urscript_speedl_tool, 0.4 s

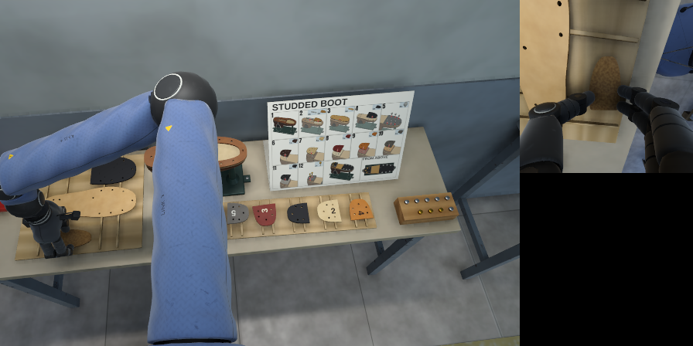R -542 1082 341, -9 100 -1, 16 0 -99, 37, tips 0 -31 176, 15 28 178, -15 30 179. Base. Camera 1898, 2 89 46, 100 -2 0

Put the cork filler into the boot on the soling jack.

speedl(in_tool([0.000, 0.001, -0.006, 0.00, 0.00, 0.00]), a=5)
rq_move(225)
set_thumb([0.000, 0.021, -0.004])
set_index([0.000, -0.009, -0.003])
set_middle([0.000, -0.017, -0.005])
set_base([0.000, 0.000, 0.000])
